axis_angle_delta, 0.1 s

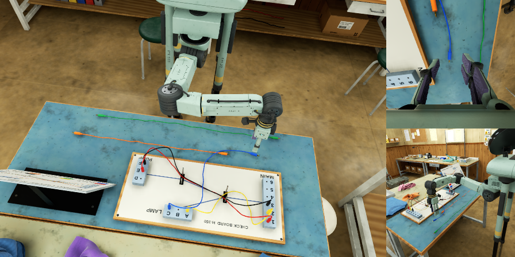R 591 322 893, 0 2 -100, -99 14 0, 50. Base. Camera 1247 90 1860, -58 -3 -82, -14 99 5

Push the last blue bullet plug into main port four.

position: 0.0 -0.3 -2.2; rotation: 0.73 -0.11 -0.68 2.6; gripper: 1.9
